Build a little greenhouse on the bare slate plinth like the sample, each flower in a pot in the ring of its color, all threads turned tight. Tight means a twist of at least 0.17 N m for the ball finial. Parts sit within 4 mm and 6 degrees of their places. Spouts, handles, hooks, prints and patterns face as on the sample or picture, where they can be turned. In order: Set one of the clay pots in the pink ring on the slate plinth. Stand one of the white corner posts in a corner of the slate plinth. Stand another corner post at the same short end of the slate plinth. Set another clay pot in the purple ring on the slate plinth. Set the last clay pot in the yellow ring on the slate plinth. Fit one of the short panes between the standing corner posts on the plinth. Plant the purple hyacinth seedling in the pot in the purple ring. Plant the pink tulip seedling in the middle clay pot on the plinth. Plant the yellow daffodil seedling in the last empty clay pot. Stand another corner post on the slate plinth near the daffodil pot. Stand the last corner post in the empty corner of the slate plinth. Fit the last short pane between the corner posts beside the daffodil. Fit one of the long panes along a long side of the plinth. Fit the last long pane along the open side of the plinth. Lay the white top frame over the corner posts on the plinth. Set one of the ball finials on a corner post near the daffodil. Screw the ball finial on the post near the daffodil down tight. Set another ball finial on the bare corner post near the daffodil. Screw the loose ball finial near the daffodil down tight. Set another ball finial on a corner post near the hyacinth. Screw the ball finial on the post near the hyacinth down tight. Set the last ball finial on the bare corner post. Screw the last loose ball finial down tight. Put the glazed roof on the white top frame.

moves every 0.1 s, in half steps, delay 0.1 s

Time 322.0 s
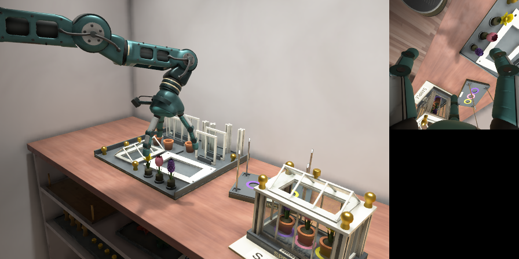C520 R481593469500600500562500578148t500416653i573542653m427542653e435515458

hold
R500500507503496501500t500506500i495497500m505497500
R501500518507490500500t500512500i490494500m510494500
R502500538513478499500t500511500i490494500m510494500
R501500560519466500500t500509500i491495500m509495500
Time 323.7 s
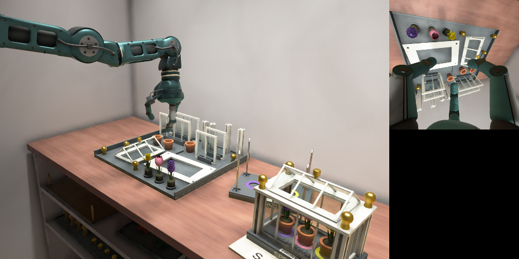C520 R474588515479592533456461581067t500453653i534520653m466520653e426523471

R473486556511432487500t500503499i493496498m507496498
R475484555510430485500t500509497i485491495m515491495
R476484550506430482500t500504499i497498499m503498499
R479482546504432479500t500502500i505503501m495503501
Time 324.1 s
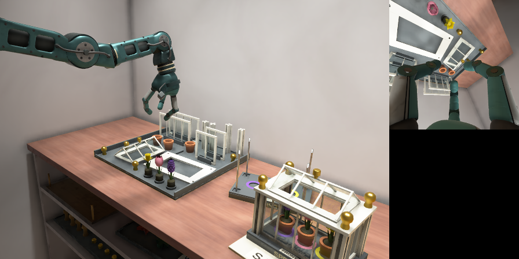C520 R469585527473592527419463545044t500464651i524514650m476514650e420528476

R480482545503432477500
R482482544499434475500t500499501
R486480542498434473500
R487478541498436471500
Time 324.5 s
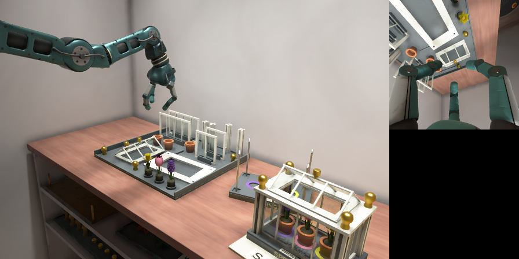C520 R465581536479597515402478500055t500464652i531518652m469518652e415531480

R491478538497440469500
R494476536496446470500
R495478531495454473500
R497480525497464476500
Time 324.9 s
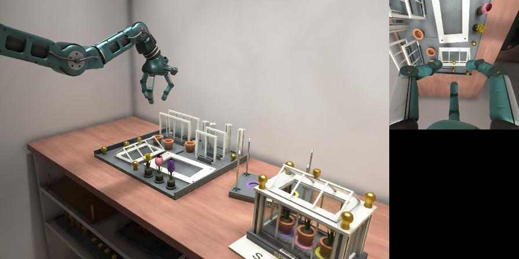C520 R464576543496600506408499460056t500464652i531518652m469518652e409535484

R498486520499474482500
R499490514500484488500
R499494505499492494500
hold
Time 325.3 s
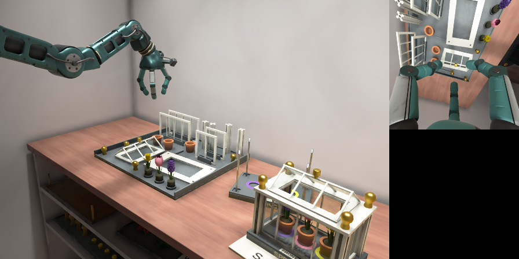C520 R464573547507600505417508445056t500464652i531518652m469518652e406537485

R500500500
hold
hold
B499500497
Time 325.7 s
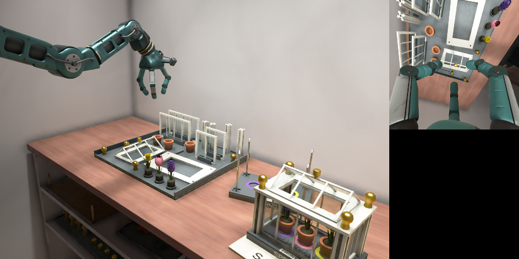C520 R463573547507600504417508444056t500464652i531518652m469518652e406537485

B496500488
B493500475
R502498496 B489500462
B486501451
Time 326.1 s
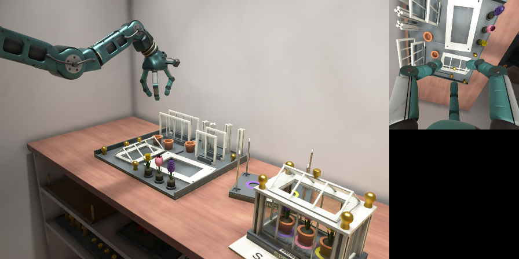C520 R469573541507600504415508448056t500464652i531518652m469518652e407537482

R503498493 B482501440
B480501432
B478501427
B478502423
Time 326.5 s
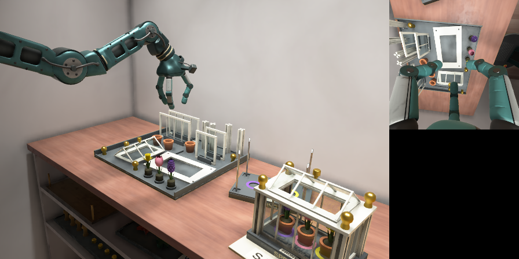C520 R485573510508600503407508464056t500464652i531518652m469518652e414537466

B477502420
R499500498 B476502420
B476502422
B478502426
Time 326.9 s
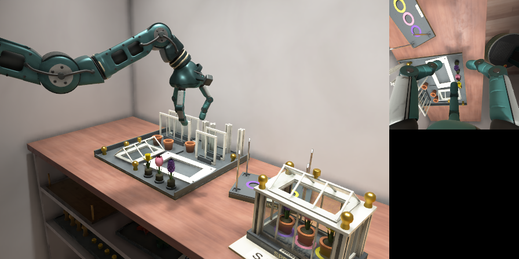C520 R498573468508600501401508487056t500464652i531518652m469518652e419537441

B480502433
B482501440
B485501450
R500500504 B488501460
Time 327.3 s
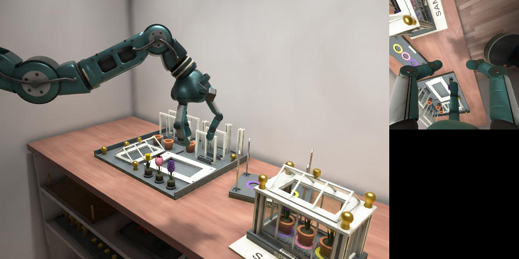C520 R501573431508600500401508506056t500464652i531518652m469518652e418537419

B492501471
R500500504 B496501483
R501502506 B501501495
B508501501
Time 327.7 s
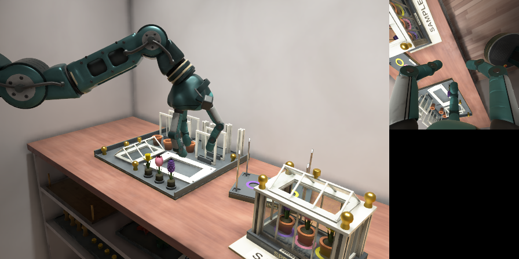C520 R500573418508600499401509513056t500464652i531518652m469518652e416537410

B519501503
B531501502
B541500501
B550500501
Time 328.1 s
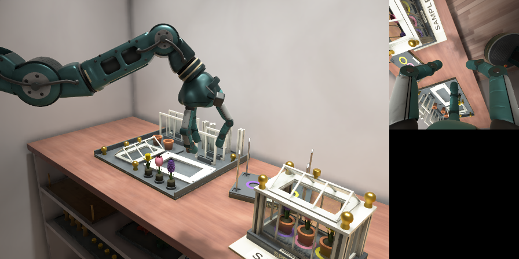C520 R508572423509600499401509511056t500464652i531518652m469518652e423537413

B557500504
B563500507
B567500507
B570501508
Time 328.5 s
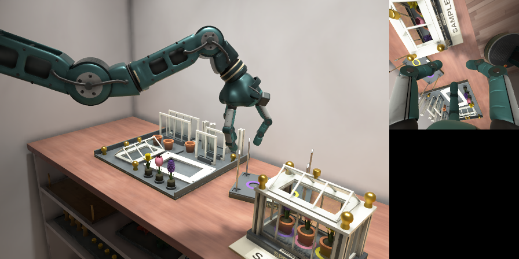C520 R532573430508600499401509510056t500464652i531518652m469518652e445537418

B570501509
B568501508
B565500506
B560500507
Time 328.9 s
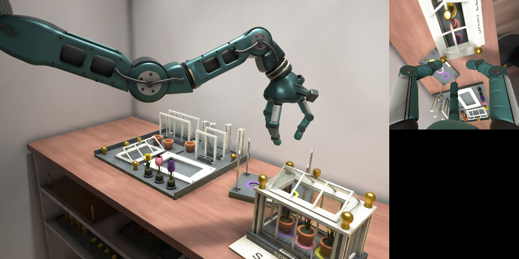C520 R561574441508600499401508507056t500464652i531518652m469518652e473537427

B554500507
B546500507
B536500504
B526500503
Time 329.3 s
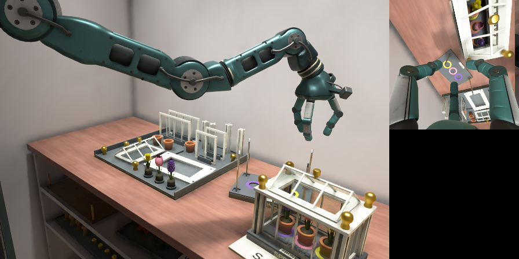C520 R581574449508600499400508506056t500464652i531518652m469518652e495537434

B515500502
B506500503
B500500508
B499500518
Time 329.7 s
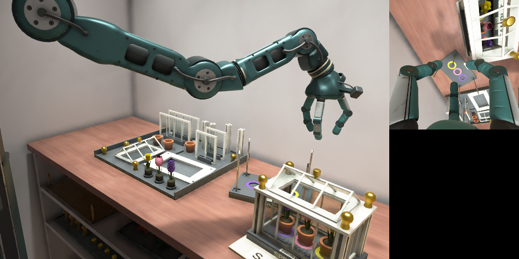C520 R586574451508600499400508505056t500464652i531518652m469518652e503537436

R498498501 B499500529
R501502506 B500500538
B500500546
B500500554
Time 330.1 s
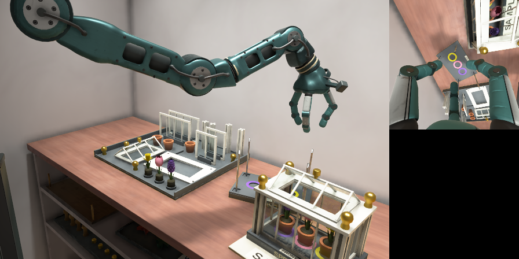C520 R581573467508600500400508497056t500464652i531518652m469518652e500537443

R498498501 B500500561
B500500567
B500500572
R498500501500498500500 B500500577
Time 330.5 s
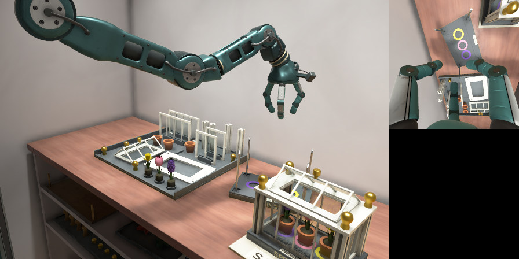C520 R568573498508600502403508479056t500464652i531518652m469518652e493537459

B500500581
B500500584
B500500585
R498498501 B500500584
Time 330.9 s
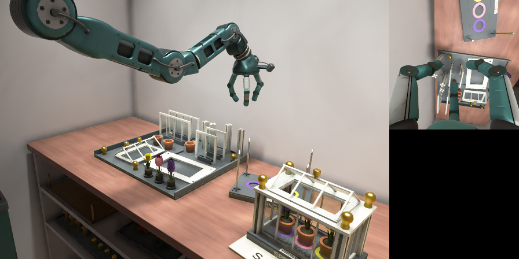C520 R543573534508600504411508456056t500464652i531518652m469518652e480537478

B500500583
B500500581
B500500577
R502500499 B500500573
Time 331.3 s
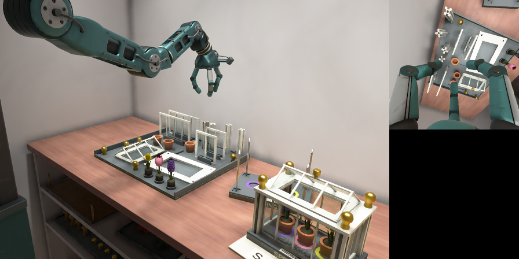C520 R510573563507600505424508436056t500464652i531518652m469518652e462537494

B499500567
B499500560
R501500497 B500500552
B500500544
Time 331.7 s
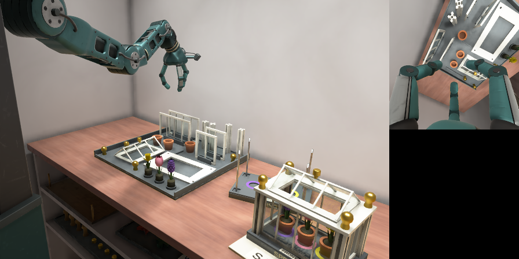C520 R480573580506600506437508422056t500464652i531518652m469518652e445537503

B500500536
R504500500 B500500527
B500500517
R504498500500502500500
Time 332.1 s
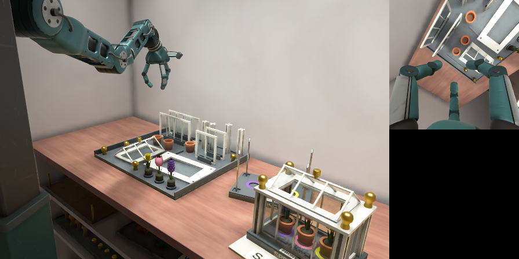C520 R463573586505600507445508417056t500464652i531518652m469518652e434537506

R503500498
hold
hold
hold
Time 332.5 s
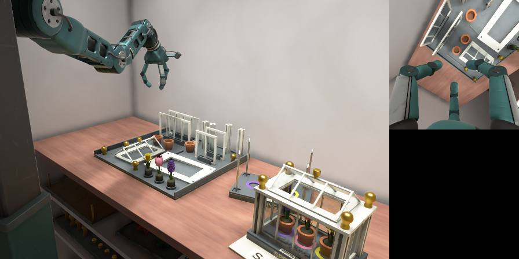C520 R463573586505600507445508417056t500464652i531518652m469518652e433537506

hold
hold
R500506500e500506500
R500518500e500518500
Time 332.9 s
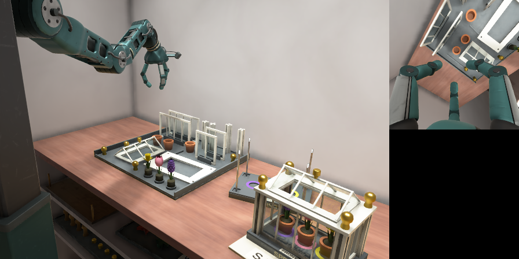C520 R463573586505600507445508417056t500464652i531518652m469518652e433537506

R500530500e500530500
R500540500e500540500
R500550500e499546498
R500554500e499548498
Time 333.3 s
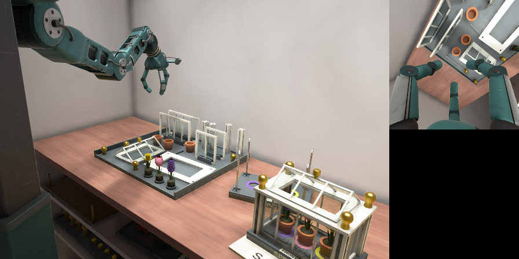C520 R463580586505600507445508417056t500464652i531518652m469518652e433543506

R500548500e500546500
R500544500e500546500
R500544500e500544500
R500544500e500544500
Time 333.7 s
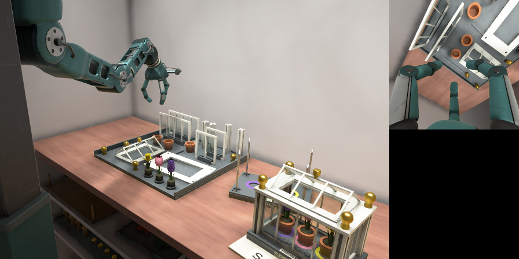C520 R463591586505600507445508417056t500464652i531518652m469518652e433553506

R500544500e500544500
R500542500e500544500
R500542500e500544500
R500542500e500544500
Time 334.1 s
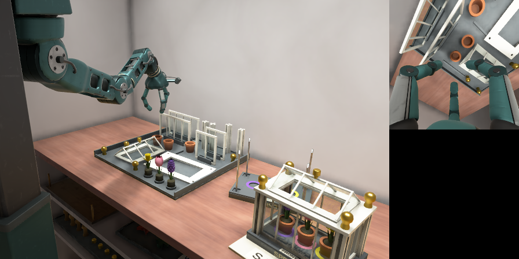C520 R463600586505600507445508417056t500464652i531518652m469518652e433562506

R500544500e500544500
R500544500e500544500
R500544500e500544500
R500540500e500544500
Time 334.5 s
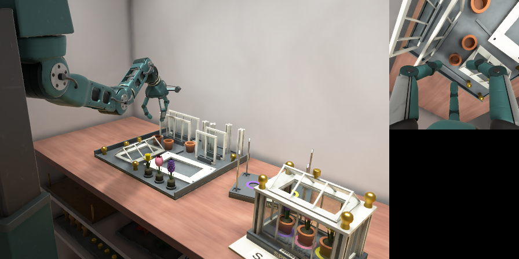C520 R463610586505600507445508417056t500464652i531518652m469518652e433571506

R500534500e501542502
R500522500e501528502
hold
hold
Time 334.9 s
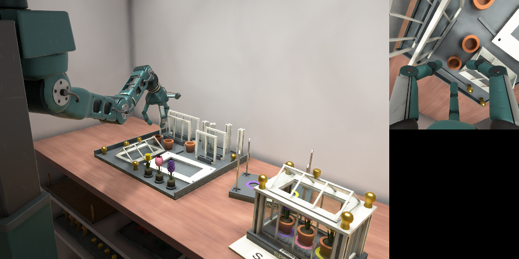C520 R463616586505600507445508417056t500464652i531518652m469518652e433579507

hold
hold
hold
R498514501
R497528502
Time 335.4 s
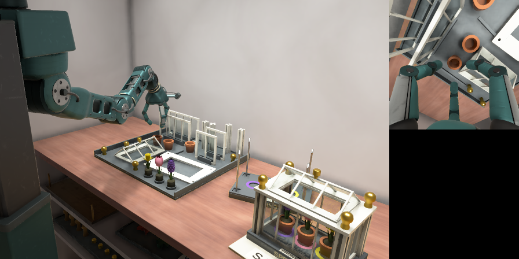C520 R463616586505600507445508417056t500464652i531518652m469518652e433579507

R492544502500498500500
R490550503
R490542503500498500500
R495528503
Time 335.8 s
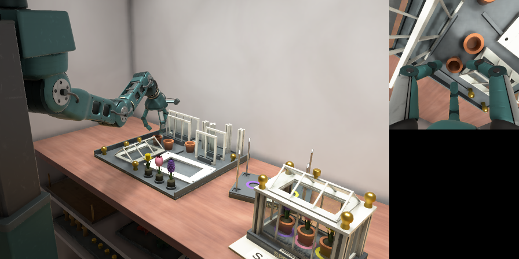C520 R462623586505600507446508416056t500464652i531518652m469518652e432582506

R498512504
hold
hold
hold
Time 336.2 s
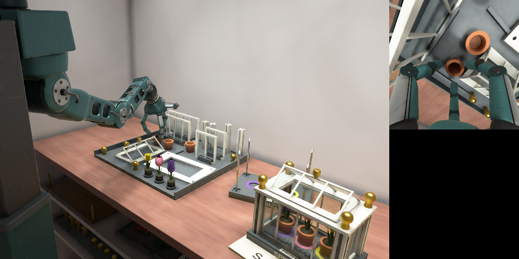C520 R461627587505600507446508416056t500464652i531518652m469518652e432583505

hold
R499508498
R496518498
R497526499
R497528499
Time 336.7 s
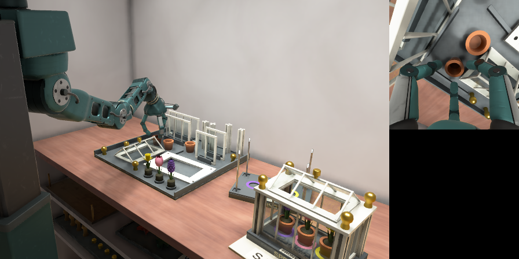C520 R461629587505600507446508416056t500464652i531518652m469518652e432584505

R500524500
R500516500
R500506500
hold
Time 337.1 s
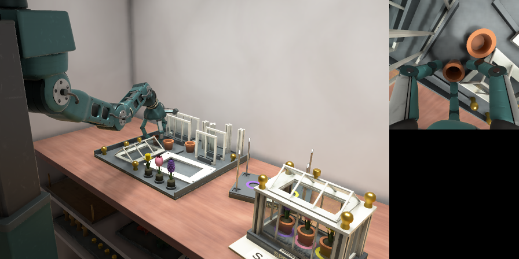C520 R460634587505600507446508416056t500464652i531518652m469518652e432584505

hold
R500500500
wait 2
Rt500505500i496498500m504498500
hold
Rt500505500
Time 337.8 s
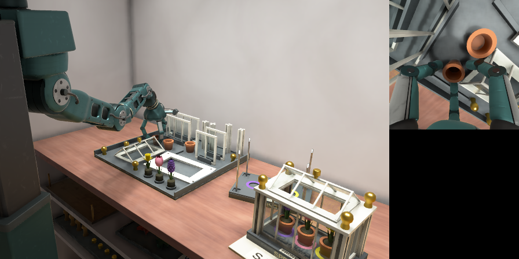C520 R460634587505600507446508416052t500466652i530517652m470517652e431585504

Rt500505500i496498500m504498500
Rt500505500
Rt500505500i496498500m504498500
Rt500500499i501500500m504498500
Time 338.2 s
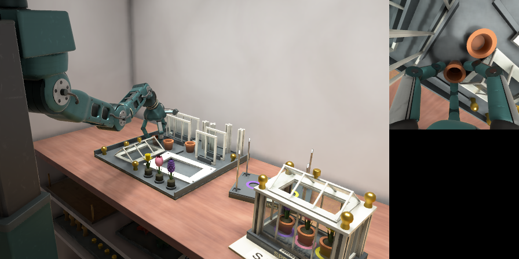C520 R460634587505600507446508416043t500472653i527515652m474515652e431585504

Rt500503499i497498499m503498499
Rt500507497i492495497m507496497
Rt500510497i488493496m510494496
R500494500
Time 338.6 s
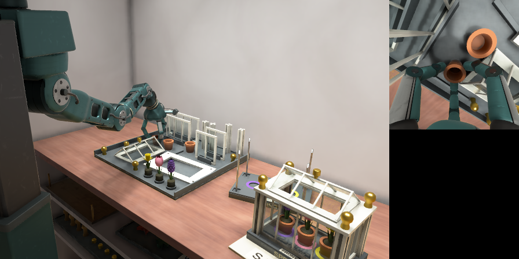C520 R460634587505600507446508416041t500473652i526515652m475514652e431585504

R502480499
R504458495i490494496
R509436492503502501500
R521426480501506502500
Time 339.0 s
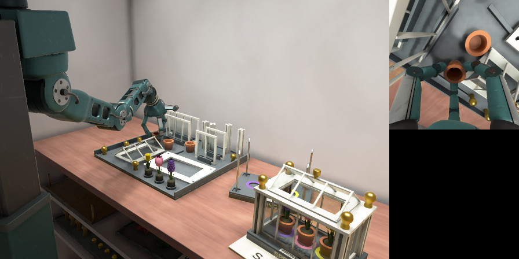C520 R461628586505600507446509416040t500473652i525515652m475514652e432584505

R540424462500510500500
R560436445500514500500
R570450434498516501500
R578458429498518501500
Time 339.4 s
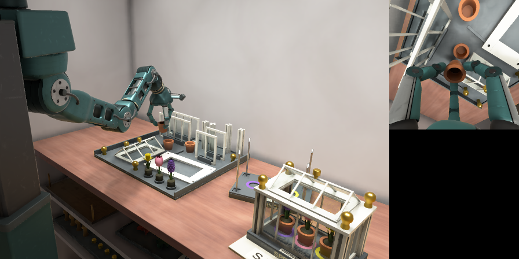C520 R470614578505600508439509421040t500473652i525515652m475514652e436585503

R578460429498518501500
R577462427497520499500
R576460428499520498500
R577464427500518500500
